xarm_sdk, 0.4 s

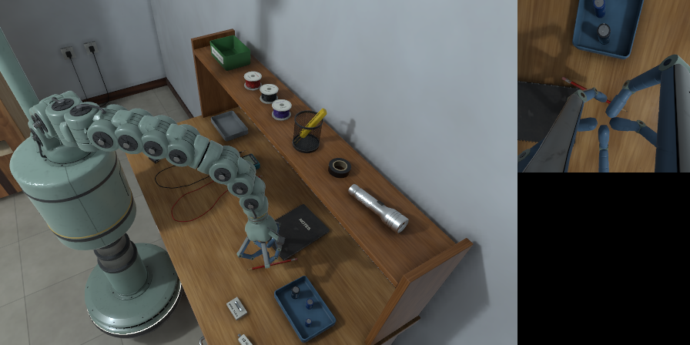R 456 -496 824, 8 -20 -98, -74 64 -19, 9, tips 0 0 192, 15 -5 133, 9 12 134, -9 13 133, -15 -5 133. Camera 140 -1009 1861, 33 61 -72, 88 -48 0
arm.set_servo_cartesian([456.4, -495.6, 823.8, -168.7, -5.6, -132.2])
arm.set_gripper_position(40)
arm.move_thumb(0.0, -0.3, 191.8)
arm.move_index(15.1, -4.9, 133.4)
arm.move_middle(9.0, 12.3, 133.5)
arm.move_ring(-9.3, 12.8, 133.0)
arm.move_little(-15.1, -4.9, 133.3)

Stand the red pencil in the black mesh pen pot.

arm.set_servo_cartesian([456.4, -495.6, 823.8, -168.8, -5.6, -132.2])
arm.set_gripper_position(736)
arm.move_thumb(0.0, -87.5, 195.8)
arm.move_index(131.8, -42.9, 170.2)
arm.move_middle(55.1, 75.9, 192.1)
arm.move_ring(-55.2, 75.6, 192.4)
arm.move_little(-131.9, -42.9, 170.1)
